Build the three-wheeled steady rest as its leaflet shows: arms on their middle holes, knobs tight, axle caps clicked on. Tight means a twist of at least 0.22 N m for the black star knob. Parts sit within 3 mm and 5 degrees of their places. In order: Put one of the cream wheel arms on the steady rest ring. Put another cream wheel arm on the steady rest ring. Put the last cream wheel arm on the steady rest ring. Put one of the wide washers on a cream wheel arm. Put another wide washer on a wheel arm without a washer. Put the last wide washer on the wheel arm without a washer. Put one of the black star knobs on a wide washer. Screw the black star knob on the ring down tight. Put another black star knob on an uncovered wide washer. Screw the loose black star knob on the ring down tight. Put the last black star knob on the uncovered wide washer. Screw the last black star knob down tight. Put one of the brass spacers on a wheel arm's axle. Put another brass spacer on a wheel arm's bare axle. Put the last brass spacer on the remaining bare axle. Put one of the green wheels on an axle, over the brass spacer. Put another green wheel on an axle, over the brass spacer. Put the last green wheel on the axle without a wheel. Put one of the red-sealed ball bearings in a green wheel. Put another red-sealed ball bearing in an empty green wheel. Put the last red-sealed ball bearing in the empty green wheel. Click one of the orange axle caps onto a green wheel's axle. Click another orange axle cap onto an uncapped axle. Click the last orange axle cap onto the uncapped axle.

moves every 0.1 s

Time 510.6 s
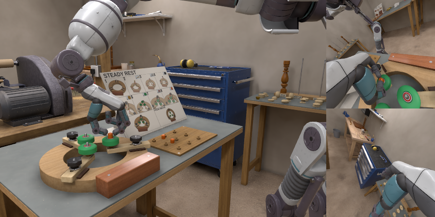C514 R633452628500600500496500600119t521486652i530630654m506630655e736448606 L456571443500600500403500478004t525459633i527425636m509444579e482442504

Lt499505500i499493499m500501506
L500500500t499503500i499495499m500500507
Lm500500507
L500498500t500502501i500499500m500500507
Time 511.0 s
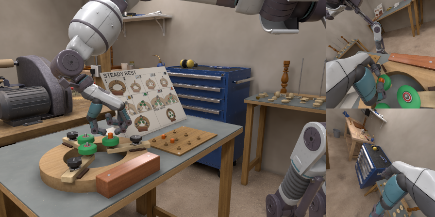C514 R633452628500600500496500600119t521486652i530630654m506630655e736448606 L456571443500600500403500478010t525463633i526420635m509445586e482442504

L500495500t500503500i500498500m500501506
L501490501m500501505
L502486502
L507485506
